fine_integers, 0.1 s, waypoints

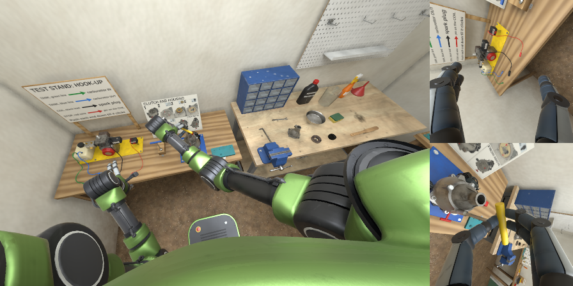R 652 59 1140, 57 -57 -58, 42 -40 81, 7, tips 0 -12 144, 12 12 146, -12 13 146. L 426 386 1147, 69 33 -65, -58 -28 -76, 126, tips 0 75 145, 12 -74 147, -12 -74 147. Base. Head -12 58. Camera 101 -12 1834, 52 -11 -85, -21 -98 0
65169,5911,113958,20507,8668,4298,717,0,-1162,14422,1152,1219,14583,-1151,1311,14575,42564,38641,114700,-19838,12484,-5796,12610,0,7518,14543,1152,-7407,14654,-1151,-7406,14654,0,0,0,-2081,10136

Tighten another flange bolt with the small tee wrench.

65293,5823,114055,21331,5872,2897,0,0,1380,12948,1151,-833,13627,-1151,-640,13648,42558,38533,114751,-19837,12488,-5803,12610,0,7519,14542,1151,-7410,14652,-1151,-7410,14652,4,-59,0,-2153,10128
